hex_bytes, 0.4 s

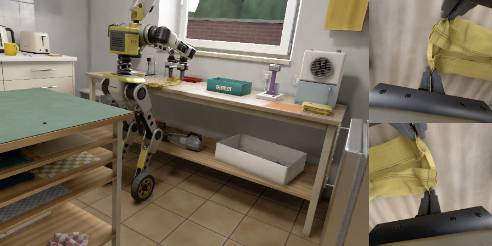R 2 290 2326, 0 100 0, 53 0 85, 2. L -98 288 2395, 0 100 0, -53 0 -85, 5. Base. Camera 1121, 2 28 96, 100 -8 0

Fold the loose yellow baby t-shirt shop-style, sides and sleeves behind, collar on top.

80269A623800800800FFF80D97C620800800800F16800800800
